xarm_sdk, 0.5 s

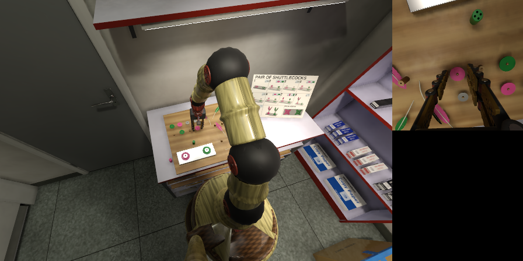R 557 -41 40, 0 0 -100, 24 97 0, 43. Camera 42 167 902, 49 -19 -85, -35 -94 0
arm.set_servo_cartesian([557.4, -40.5, 39.6, -179.9, 0.3, 165.9])
arm.set_gripper_position(276)

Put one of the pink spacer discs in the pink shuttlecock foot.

arm.set_servo_cartesian([557.5, -40.5, 39.7, -179.9, 0.2, 165.8])
arm.set_gripper_position(167)
